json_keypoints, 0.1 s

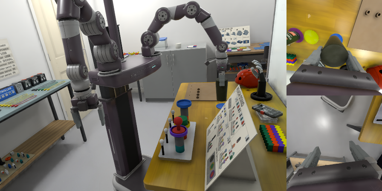R 174 -444 982, 0 -1 -100, 78 62 -1, 94. L 453 359 920, 1 1 -100, -35 94 0, 74. Base. Camera 831 -844 1364, -61 70 -37, 78 61 -13
{"right": {"points": [173.8, -442.6, 1102.2, 129.2, -479.1, 982.5, 218.5, -408.2, 981.9]}, "left": {"points": [451.6, 358.4, 1039.6, 436.8, 403.6, 919.7, 469.7, 315.0, 919.5]}, "base": [0.0, 0.0, 0.000]}

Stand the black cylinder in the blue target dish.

{"right": {"points": [173.6, -443.1, 1102.0, 129.2, -479.5, 982.2, 218.5, -408.6, 981.8]}, "left": {"points": [440.5, 313.7, 1062.0, 426.8, 353.5, 941.9, 456.1, 274.2, 942.0]}, "base": [-0.1, 0.0, 0.000]}
